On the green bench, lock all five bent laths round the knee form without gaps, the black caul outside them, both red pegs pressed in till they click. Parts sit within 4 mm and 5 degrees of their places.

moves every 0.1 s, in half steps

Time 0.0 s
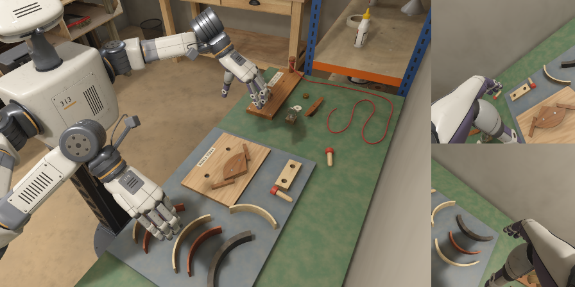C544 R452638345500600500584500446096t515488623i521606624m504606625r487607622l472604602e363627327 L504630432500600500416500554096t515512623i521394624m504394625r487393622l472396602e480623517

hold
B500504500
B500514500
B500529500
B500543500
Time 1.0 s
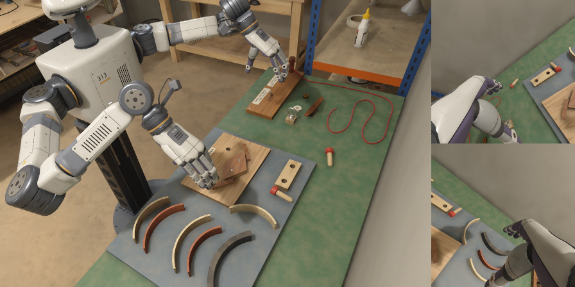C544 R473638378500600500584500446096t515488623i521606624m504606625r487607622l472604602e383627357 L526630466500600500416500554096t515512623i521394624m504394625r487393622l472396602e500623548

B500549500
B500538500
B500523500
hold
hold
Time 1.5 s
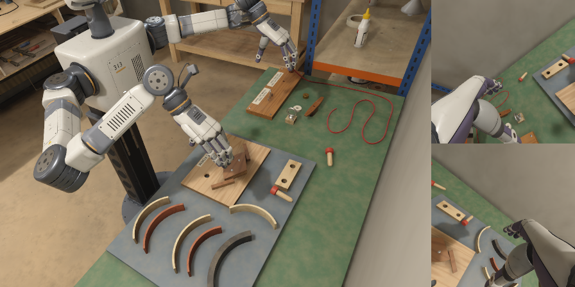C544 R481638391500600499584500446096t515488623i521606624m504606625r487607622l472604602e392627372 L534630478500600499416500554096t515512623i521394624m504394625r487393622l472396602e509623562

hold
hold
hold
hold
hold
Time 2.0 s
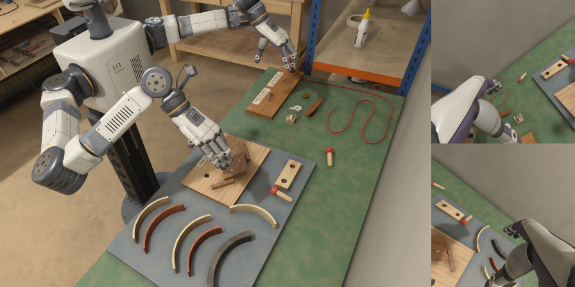C544 R480638389500600500584500446096t515488623i521606624m504606625r487607622l472604602e392627371 L533630477500600500416500554096t515512623i521394624m504394625r487393622l472396602e508623562

hold
hold
hold
hold
hold
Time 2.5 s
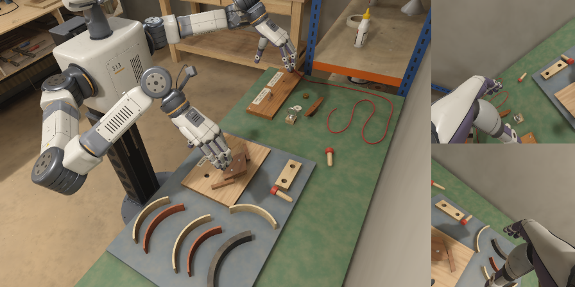C544 R480638389500600500584500446096t515488623i521606624m504606625r487607622l472604602e392627371 L533630477500600500416500554096t515512623i521394624m504394625r487393622l472396602e508623562

Rr500498500
Ri501500500m501500500r500475500l501490505
Ri502500500m502500500r501445484l504460505
Rr502440459l507438484
Ri502500500r503460446l506447458
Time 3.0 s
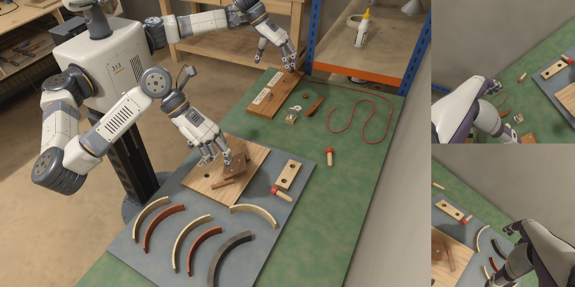C544 R480638389500600500584500446096t515488623i523605624m506606625r488554607l476565607e392627371 L533630477500600500416500554096t515512623i521394624m504394625r487393622l472396602e509623562

Rr501486460l503473456
Rr501498482
Rr500500495l500500492
R502504499500504500500t500506501i500491501m500493500l501501495
R512518497500518500500t500512501i500485501m500488500
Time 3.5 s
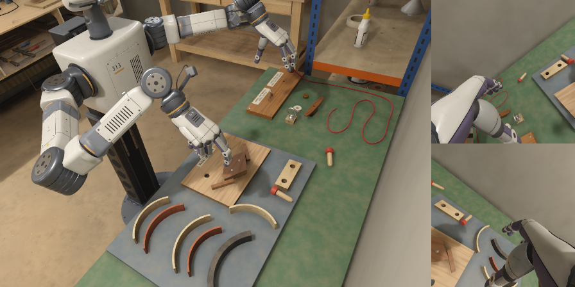C544 R480638389500600500584500446096t515489623i524603625m506605625r490540566l479538563e392627371 L533630477500600500416500554096t515512623i521394624m504394625r487393622l472396602e509623562

R523534493500532500500t500513501i500486501m500488500
R529542492500540500500t500513500i500489500m500488500
R531544492500542500500t500512500i500489500m500488500
R529544492500542500500t500513500i500490500m500488500
R529544492500542500500t500513500i500489500m501488500e537500517
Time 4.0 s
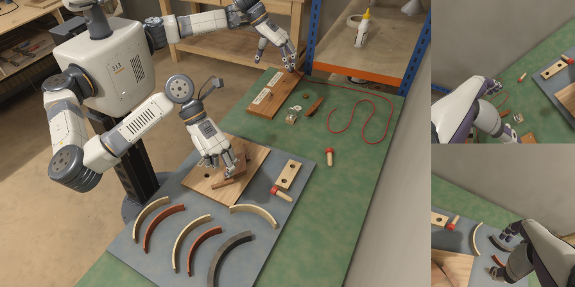C544 R487648387500600500561500421056t515511624i524581626m506583625r490540566l479539560e400630375 L533630477500600500416500554096t515512623i521394624m504394625r487393622l472396602e508623562

R529542492500542500500t500511500i500488500m501488500e535490516
R529542491498542501500t500510500i500488500m500488500e538484519
R529542492498540501500t500509500i500494500m500490500e538476519
R529542492500540500500t500504500i500496500m500495500e539474521
R529544491500542500500t500503500m500497500e542482524
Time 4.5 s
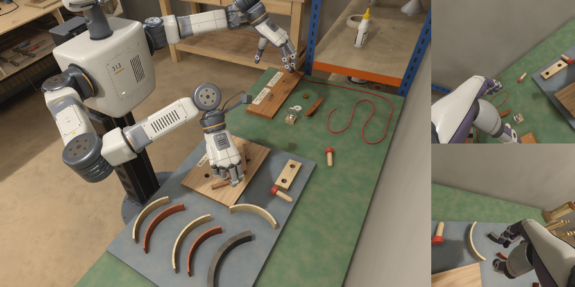C544 R493658385500600500534500406030t515524624i524569626m506569625r490540566l479539560e409626379 L533630477500600500416500554096t515512623i521394624m504394625r487393622l472396602e509623562

R529542491500542500500t500500499i500497500e544484530 Le499498503
R529542492500542500500t500506499i499496499m500496499r500500499l500500498
R529542492500542500500t500499500i500499500m500499500r500500501l500500499
R527544493500542500500t500505499i500498499m500497499r500500499e549502541 Le499500498
R529544492500542500500t500499500i500502500m500501500r500500501e550502544
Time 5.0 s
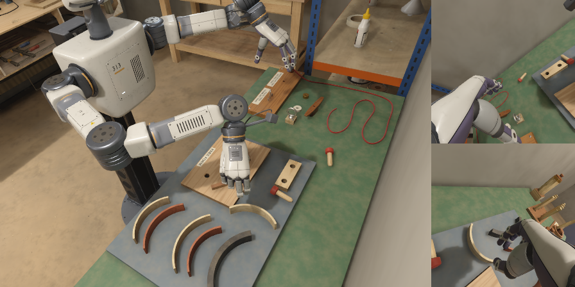C544 R501669383500600500495500400023t515527624i524565625m506566625r490540566l479539559e420625388 L533630477500600500416500554096t515512623i521394624m504394625r487393622l472396602e508623562

R529540491497542499500i500502500e550506549
R529542492500540500500t500499501
R529548492500540500500
R527548493500538500500
R519552494498530501500
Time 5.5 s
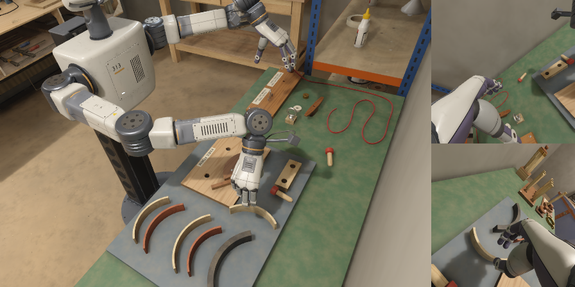C544 R508680381500600501463500407026t515526624i524567625m506567625r490540566l479539559e433628402 L533630477500600500416500554096t515512623i521394624m504394625r487393622l472396602e508623562

R511546496497518499500
R506530498499508498500
hold
hold
R500500500500500500500
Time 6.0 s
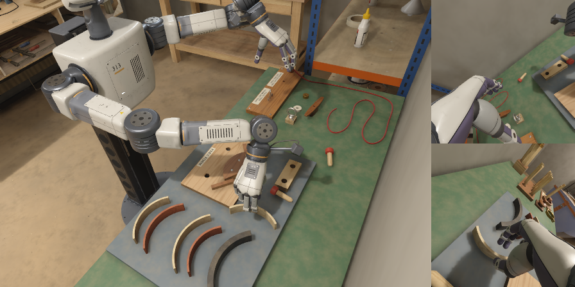C544 R509685381500600500458500409026t515527624i524567625m506567625r490540566l479539559e437631407 L532630477500600500416500554096t515512623i521394624m504394625r487393622l472396602e508623562

hold
Rt500501500i500499500
R500512500t500505500i500495500m500496500
R499532498
R501546497t500505500i500495500m500496500
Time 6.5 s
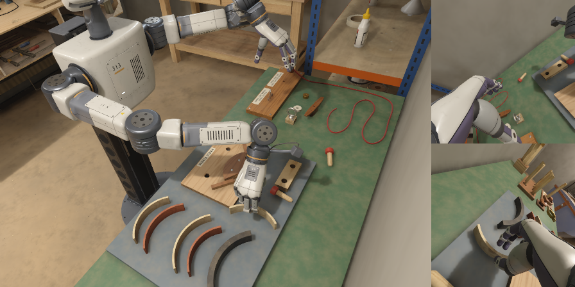C544 R509689381500600500457500409018t515531624i524563625m506564625r490540566l479539559e437633408 L532630477500600500416500554096t515512623i521394624m504394625r487393622l472396602e508623562

R502544499t500504500i500495500m500496500
R501528502t500504500i500495500m500496500
R500514500t500504500i500495500m500496500
Rt500504500i500495500m500495500
Rt500504500i500495500m500495500
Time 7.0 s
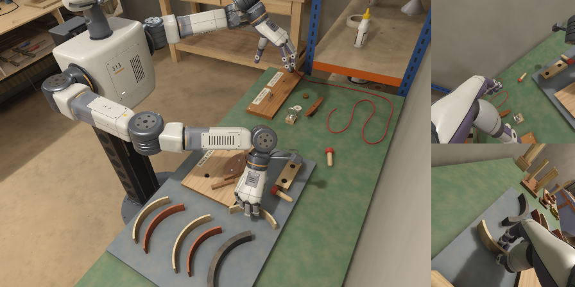C544 R509694381500600500457500409006t515536625i524556626m506558625r490540566l479539559e437636409 L533630477500600500416500554096t515512623i521394624m504394625r487393622l472396602e508623562

Rt500505500i500494500m500495500
Rt499500500i500499500m500495500
Rt500504498i499497498m500499499
R500496500t501511496i499495498m499497498r500501498l500500499
R500476500t502518494i498493497m499495497r500500497l501500497
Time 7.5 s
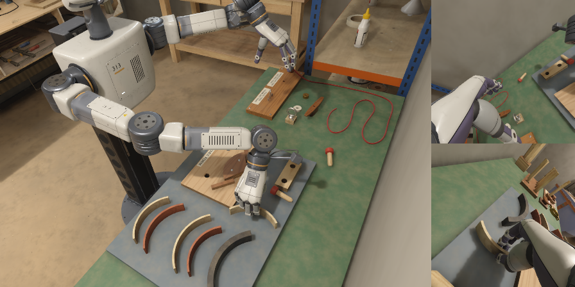C544 R509693381500600500458500409003t515537624i524554626m506555625r490540565l479539559e437636409 L533630477500600500416500554096t515512623i521394624m504394625r487393622l472396602e508623562

R499452503t502517494i498492497m499494497
R494432511500492500500m500493496r500500497
R488428524500482500500r500500497l501500497
R480450536500470500500
R474476547500462500500r500500497
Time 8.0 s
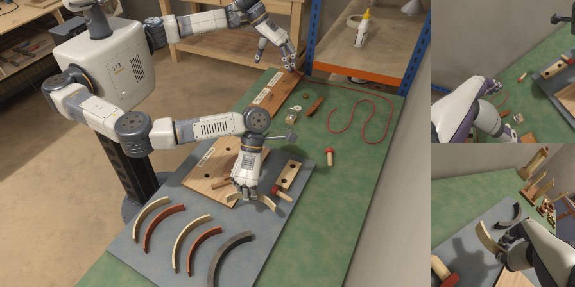C544 R507680386500600500470500405002t515538624i523554626m507555625r490540561l480539554e433629401 L533630477500600500416500554096t515512623i521394624m504394625r487393622l472396602e508623562

R471496551501458502500r500500497l500500498
R472498552501456502500
R474498554500458500500e466504464
R474498554500458500500r500501498l500501499
R474500554500458500500
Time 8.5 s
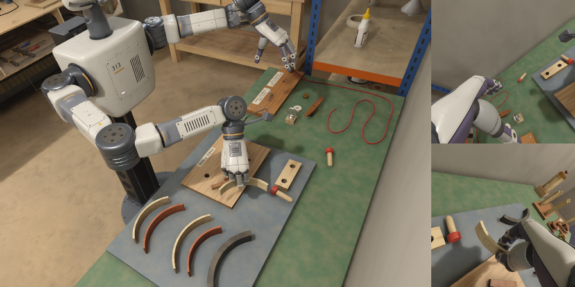C544 R500679398500600499506499400002t515538624i523554626m507555625r491540558l479540552e423629391 L533630477500600500416500554096t515512623i521394624m504394625r487393622l472396602e508623562

R472500552503456501500
R472500552503458501500r499501499l500501499
R472500552500458500500
R473500552500458500500
R474500554500456500500r500501499l500501499
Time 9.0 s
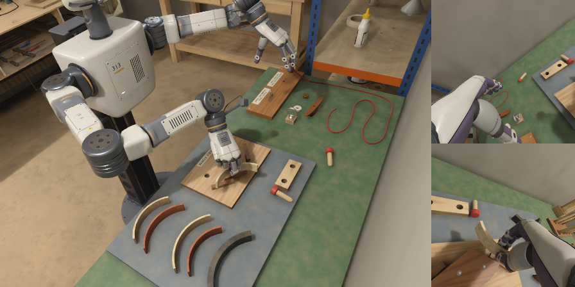C544 R494679410500600499537499407002t515538624i523554626m507555625r490541557l478541551e417628385 L533630477500600500416500554096t515512623i521394624m504394625r487393622l472396602e508623562

R473498552501458502500
R472500554500456500500
R473498552502458499500
R472502552502458499500
R473504552501458502500
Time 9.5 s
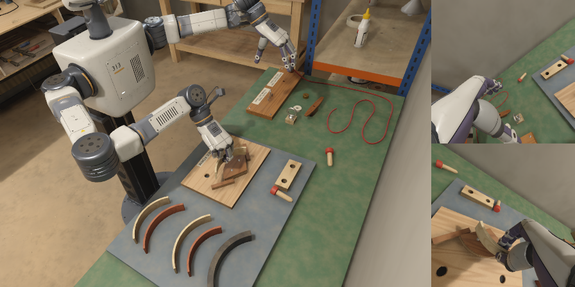C544 R487679424501600500570500428002t515538624i523554626m507555625r490542556l478542550e412627381 L533630477500600500416500554096t515512623i521394624m504394625r487393622l472396602e508623562

R475514549501458502500
R480532541500466500500
R483550528500478500500
R493550514500490500500
R498542505
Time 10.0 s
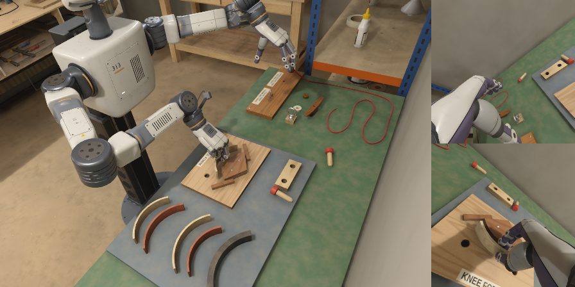C544 R483688431500600500583500445002t515538624i523554626m507555625r490542556l478542550e410631380 L533630477500600500416500554096t515512623i521394624m504394625r487393622l472396602e508623562

R500522500
R500510500
hold
hold
R500498500499500498500t502514495r500501500
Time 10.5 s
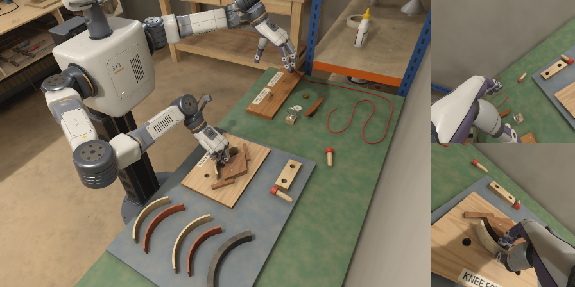C544 R483690431500600500583500444002t515538624i523554626m507555625r490542556l478542550e410633380 L532630477500600500416500554096t515512623i521394624m504394625r487393622l472396602e508623562

R496494501493498488500t501507498i499496499m499497499
R493488505483498474500t500499500i500501500m500501500r500499500
R495484504478498468500t500498500i500502500m500502500r500499500
R501482502478498466500t500496500i500504500m501504500
R514486492478498468500t500489500i501514500m500512500r500499502l500499502
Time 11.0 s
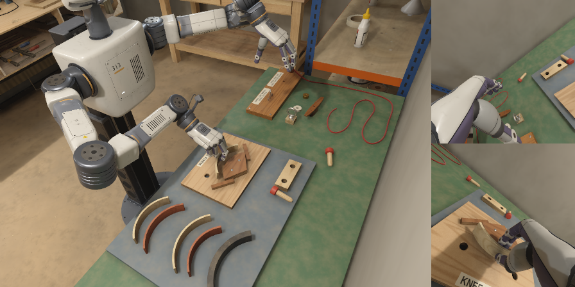C544 R483687431522597486581474448009t515535624i524558626m507559625r490542556l478542550e409633380 L532630477500600500416500554096t515512623i521394624m504394625r487393622l472396602e508623562

R527494482482498473500t500479499i500518499m500518500r500499503l500498505
R536498477489498483500t500484500i500516500r500499508l500499504
R534500478t500491500l501499506
R527498482499500498500t500499500i500503500
R521500487r500500502l501499504
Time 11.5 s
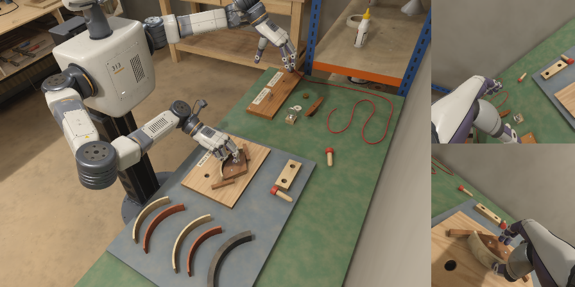C544 R491686426532593480578463451043t515518624i524575626m507576625r490540564l479539558e410634380 L533630477500600500416500554096t515512623i521394624m504394625r487393622l472396602e508623562

Rr500500502l500500502
hold
hold
R492474497506502509500t500500501i500495500m499495500
R485452489510502515500t500500501
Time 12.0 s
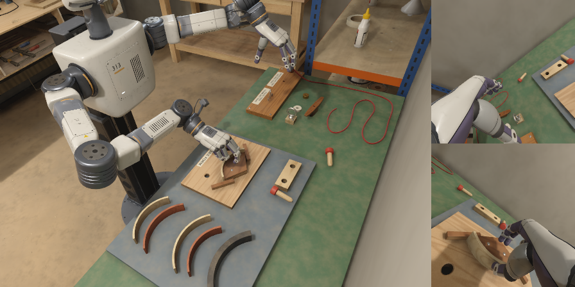C544 R491685426530593481579464450042t515518624i524574625m507575625r490540566l479539559e410633380 L533630477500600500416500554096t515512623i521394624m504394625r487393622l472396602e508623562

R474448461512502519500t500499500i500495500
R465470430512502519500t500500499i500496500m500495500
R462486401510502515500t500505499i500499500m500499500
R464498389509502511500t501511498i500498499m500498499r500500498l500500498
R464502385506500510500t500505500i500499500m500499500r499500500l501500500
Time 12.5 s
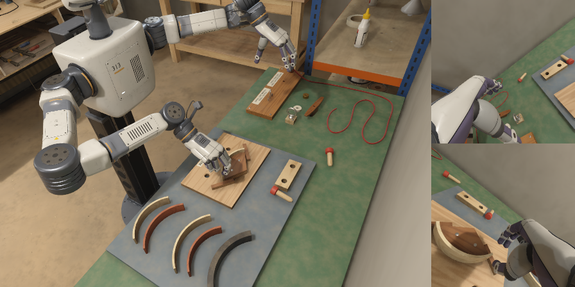C544 R482678407516598490582481446030t515524623i524568625m506569625r490540565l478539558e393626372 L532630477500600500416500554096t515512623i521394624m504394625r487393622l472396602e508623562

R465504387506500510500t500503500r500500501l500500501
R466504389506500510500t500498501i500502501m500501501r500500501
R466506389506502510500t500505499i500498499m500498499r500500499l500500499
R465506387506502510500t500502500i500499500m500499500r499500500l501500500
R466504389506502509500t500504500i500497500m500498500r500500499
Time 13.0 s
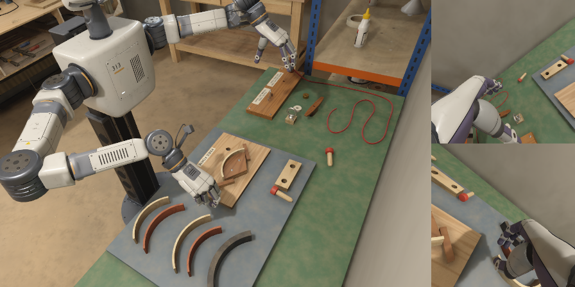C544 R474679382508600495583490445026t515526623i524567625m506567625r490540565l479539559e373624367 L533630477500600500416500554096t515512623i521394624m504394625r487393622l472396602e508623562

R467504392506502509500t500507499i499496500m500496499r500500498l500500498
R469504401506502509500t500498500i500501500m500501500r500500501l500499500
R471506412505500507500t500498500i500502500m500501500r500500501l500500501
R476508424505500507500t500496501
R482522445
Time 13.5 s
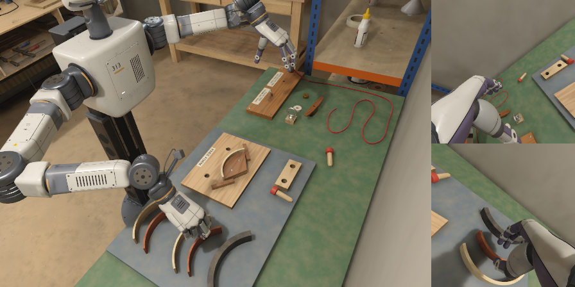C544 R466681358501600500583499444026t515526624i524567625m506567625r490540566l479539560e363624367 L533630477500600500416500554096t515512623i521394624m504394625r487393622l472396602e508623562

R490530465
R496526484501500502500
hold
R501502502
hold
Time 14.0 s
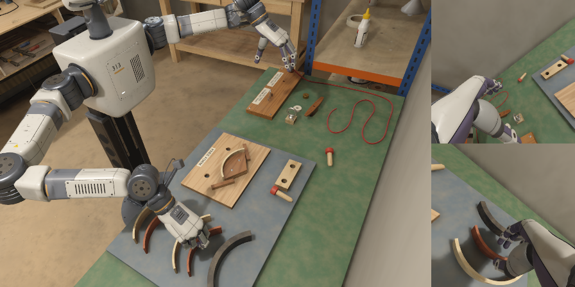C544 R465685355500600500583500444026t515526624i524568625m506567625r490540566l479539560e362626367 L533630477500600500416500554096t515512623i521394624m504394625r487393622l472396602e508623562

hold
R500522500t500505500i500496500m500496500
R500542500
R500548500t500505500i500496500
R500538500t500504500i500495500m500496500
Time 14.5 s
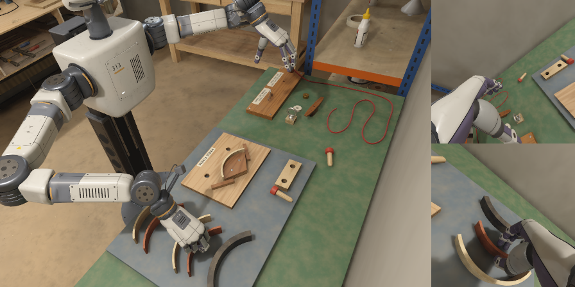C544 R465692355500600500583500444017t515531624i524564625m506563625r490540566l479539560e363628367 L533630477500600500416500554096t515512623i521394624m504394625r487393622l472396602e508623562

R500520500t500503500m500496500
R500508500t500503500i500495500
R500500500t500504500i500495500m500496500
Ri500495500m500496500
Rt499504500i500495500m500496500
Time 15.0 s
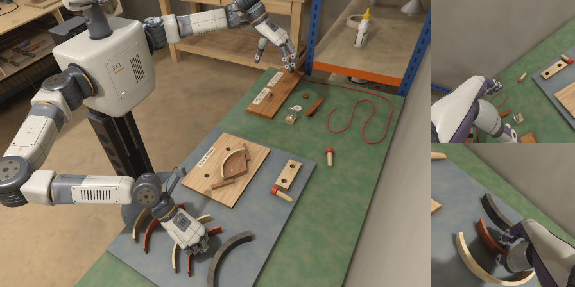C544 R465694355500600500583500444006t516536624i524556626m506557625r490540566l479539560e363629367 L533630477500600500416500554096t515512623i521394624m504394625r487393622l472396602e508623562

Rt499504500i500495500m500496500
Rt500499500i500499500m500496500
R500488500t500502499i500498499m501500500
R500466500t501508497i499496498m500498498r500500499l500500499
R502442510t501515495i499494497m500496497r500500497l500500497
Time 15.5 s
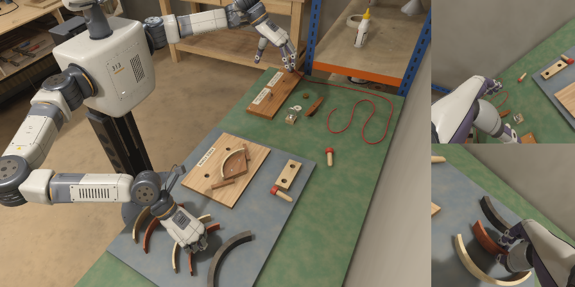C544 R465690355500600500583500444003t515537624i524554625m506556625r490540566l478539559e363628367 L533630477500600500416500554096t515512623i521394624m504394625r487393622l472396602e508623562

R506426530t502517494i498493497m499493496l501500497e500470500 Le499500498
R511434560r500500497
R518460594t502515495r500500497l501501498
R522490618l501500498
R525500626500498500500r500500497l500500498
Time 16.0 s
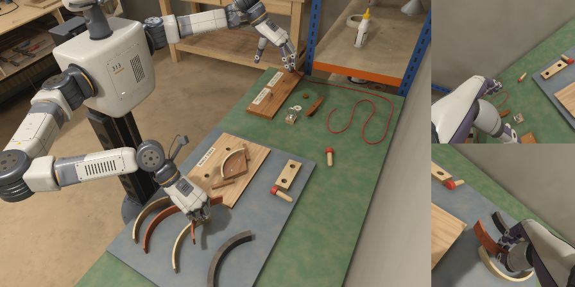C544 R469679374500600500583500444002t515538624i524554625m506555625r490540561l479540555e366623367 L533630477500600500416500554096t515512623i521394624m504394625r487393622l472396602e508623562

R523500627i498492497r500500497l500500498
R523498627
R523500627r500501497l500501498e581490513
R524500628e589492518
R524500624501498502500
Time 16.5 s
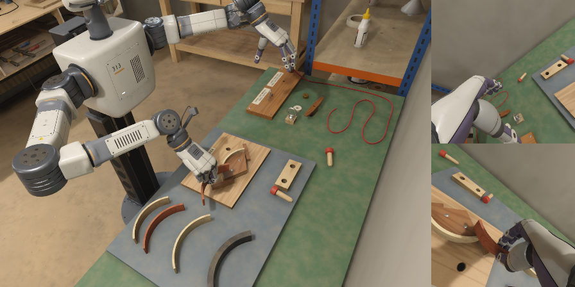C544 R474679405500600500583500444002t515538624i523554625m506555625r490541557l478541553e384622369 L533630477500600500416500554096t515512623i521394624m504394625r487393622l472396602e508623562

R523500627r500501499l500501498
R523502620
R520504613500498500500
R517518590r499501499
R511540560
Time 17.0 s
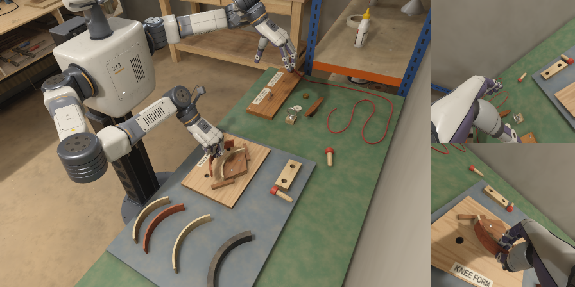C544 R479680429500600500584500446002t515538624i523554625m506555625r490542557l478542551e406623378 L533630477500600500416500554096t515512623i521394624m504394625r487393622l472396602e508623562

R506552532
R501550513
R499536503
hold
hold
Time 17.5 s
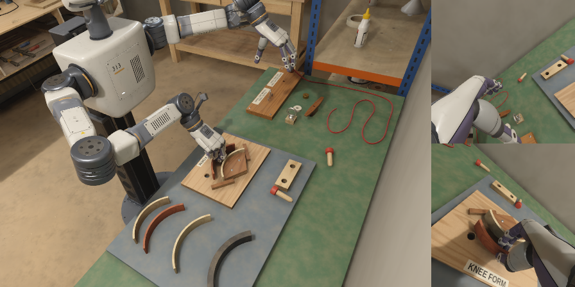C544 R480690433500600500584500446002t515538624i523554625m506555624r490542556l478542551e410629380 L533630477500600500416500554096t515512623i521394624m504394625r487393622l472396602e508623562

hold
hold
R496494501490500487500t501511496i499494498m500495497r500501500
R494488502483500474500t500504499i500498499m500498499
R493484505478498466500t500499500i500501500m500501500r500499500
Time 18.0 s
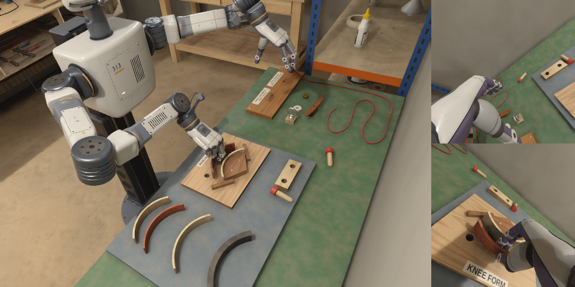C544 R479688433510599493583488446003t515537624i523555625m506556624r490543556l478542551e410629380 L533630477500600500416500554096t515512623i521394624m504394625r487393622l472396602e508623562

R500484500478498466500t500497500i500503500m500503500r500499500
R514488492480498467500t500495500i500505500m500505500
R529494482482500473500t500483500i500519500m500518500r500499504l500499504
R541498473489500483500t500481500i500518500m500517501l500499503
R546500471t500487500r500499507l501498506
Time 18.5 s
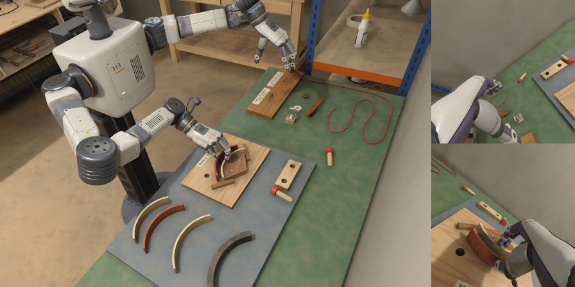C544 R486686430532593480578463451036t515520624i523570625m506573625r490541560l478541554e411630381 L532630477500600500416500554096t515512623i521394624m504394625r487393622l472396602e508623562

R541500473i501512501l500500503
R526500483i500503500r500500504l500500503
Rl500500502
Rr500500502
R500500500
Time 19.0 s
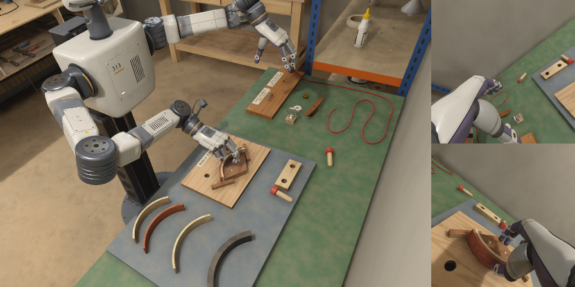C544 R490686427531593480578463451043t515517624i523576625m506575625r490540565l478540558e411630381 L532630477500600500416500554096t515512623i521394624m504394625r487393622l472396602e508623562

Rt500502500l501500501
Rr500500501
hold
R498496501501500502500t500501500i500496500m500495500l500499501
R489474500506500509500
R477452496510500515500i500496500m500495500
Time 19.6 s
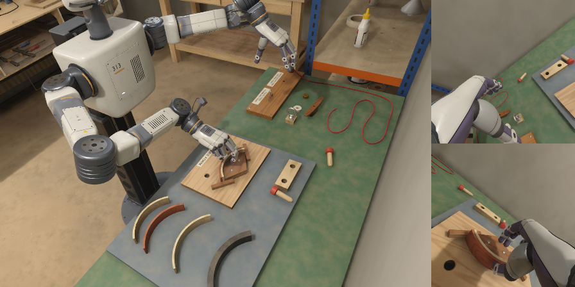C544 R489683427528594482580466450039t515518624i523572625m506571625r490540566l478539560e411628380 L533630477500600500416500554096t515512623i521394624m504394625r487393622l472396602e508623562

R450452477512498519500i500496500m500496500
R424468457511498517500i500496500m500497500
R406488439510500513500t500503500i501500500m500499500
R403498431507500512500t501509499i500498500m500497499r500500498l501501499
R402504427507500512500t500506500m500499500r501500500l501500500
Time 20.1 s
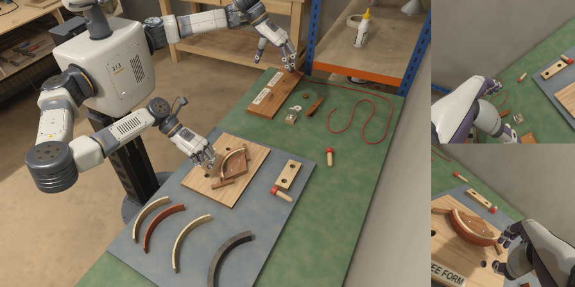C544 R469678415517598490583480448030t515523624i524569625m506567625r490540565l479539559e390622371 L532630477500600500416500554096t515512623i521394624m504394625r487393622l472396602e508623562

R404504429506498510500t500505500r500499500
R404506429506500510500t500503500i500498500m500499500r500500501
R404504429506500510500t501509498i500495499m500496498r500500498l500500498e351496495
R402504427506500510500t500501500i501500500m500501500r500501500l500501500
R403504429506498510500i500501500
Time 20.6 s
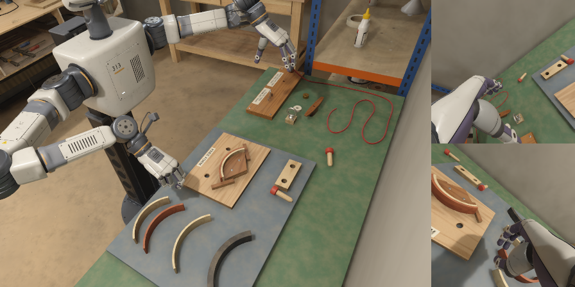C544 R448679400509599495585489448020t516530623i524565625m506565624r490540565l479539558e354622367 L533630477500600500416500554096t515512623i521394624m504394625r487393622l472396602e508623562

R406506432506500510500m500503501r500500501l500500501
R411504435506500510500
R420504442504500509500
R434508449503500507500
R453522463502500506500
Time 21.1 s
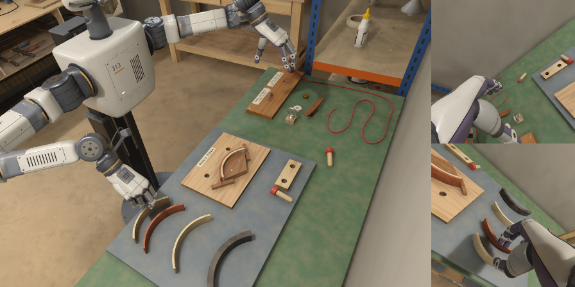C544 R426681384501600499585498448026t515527624i524567625m506568625r490540566l479539560e325625377 L532630477500600500416500554096t515512623i521394624m504394625r487393622l472396602e508623562

R471532475
R485526491
R497512497
R500502500
hold
hold
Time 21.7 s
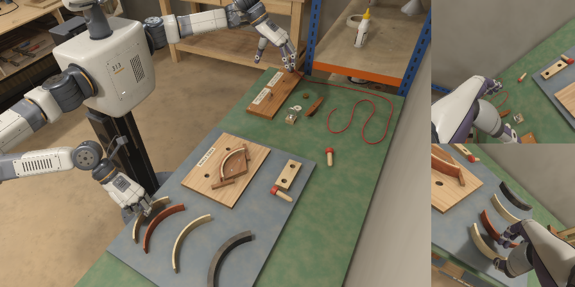C544 R423685382500600500585499448026t515527624i524567625m506568625r490540566l479539560e320626379 L533630477500600500416500554096t515512623i521394624m504394625r487393622l472396602e508623562

R500520500t500505500i500496500m500495500
R501540502
R501548502t500505500m500495500
R502538499t500504500i500496500m500495500
R501522497t500504500i500496500m500495500
